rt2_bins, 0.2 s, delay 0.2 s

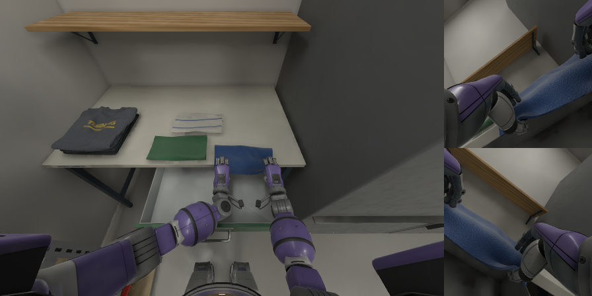R 456 -209 803, 75 0 -66, 66 0 75, 43, tips 15 18 124, 21 76 126, 4 76 125, -13 76 122. L 457 -11 802, 75 0 -66, -66 0 -75, 44, tips 15 -17 124, 21 -76 125, 4 -76 125, -13 -75 122. Base. Head 0 52. Camera 78 0 1429, 62 0 -78, 0 -100 0

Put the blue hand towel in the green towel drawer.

0 129 128 131 128 128 128 177 128 131 128 128 125 128 128 126 128 128 126 128 129 128 130 128 128 128 175 128 126 128 128 130 128 128 130 128 128 130 128 128 128 128 128 128
